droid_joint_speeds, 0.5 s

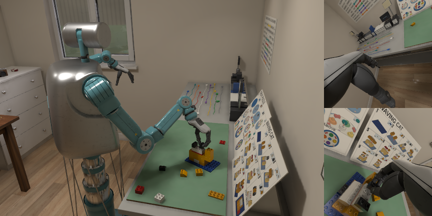R joints 29 5 -8 99 -29 -109 60, 501 -313 134, 0 0 -100, 39 -92 0, 10, tips 14 34 124, 24 57 126, 6 59 125. L joints -52 69 67 130 73 -69 22, 350 446 276, 0 0 -100, -100 0 0, 96, tips 15 12 123, 21 -106 124, 4 -106 125. Torso joints 383. Base. Camera -121 -1202 781, 38 84 -39, 90 -43 -3

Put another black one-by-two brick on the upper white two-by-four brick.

[0.00, -0.02, 0.01, -0.04, -0.04, 0.02, 0.08, 1.00, 0.000, 0.000, 0.000, 0.000, 0.000, 0.000, 0.000, 0.000, 0.000, 0.00, 0.00, 0.00, 0.00, 0.00, 0.00, 0.00, 0.00, 0.000, 0.000, 0.000, 0.000, 0.000, 0.000, 0.000, 0.000, 0.000, 0.000, 0.000, 0.000, 0.000]
